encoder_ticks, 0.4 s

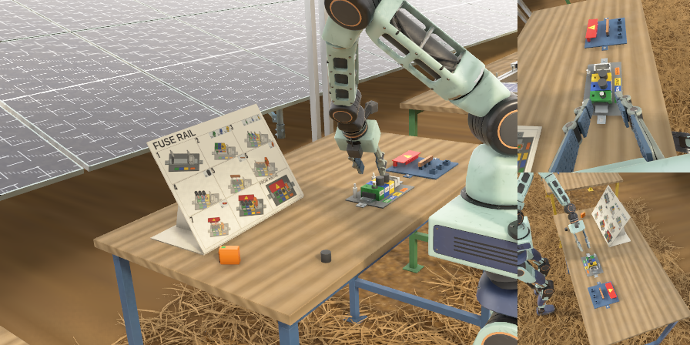R joints -44 44 -56 128 -18 13 -87, 448 -200 963, 17 -63 -76, -97 -25 0, 46. Torso joints 405. Base. Camera -370 1098 1491, 65 -69 -32, -74 -66 -8
1549,2547,1409,3506,1841,2191,1060,46,405,0,0,2048

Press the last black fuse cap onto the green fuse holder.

1308,2542,1359,3577,1891,2239,1112,46,406,0,0,2048
